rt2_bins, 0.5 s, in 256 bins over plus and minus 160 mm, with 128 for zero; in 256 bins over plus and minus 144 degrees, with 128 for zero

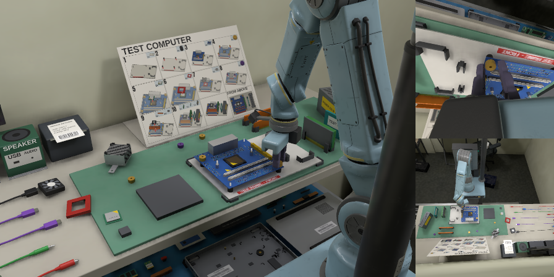R 385 -64 53, 0 0 -100, -41 91 0, 22. Base. Camera -257 564 625, 73 -46 -50, -55 -84 -2

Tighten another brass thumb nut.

0 132 133 128 128 128 174 177 128 128 128
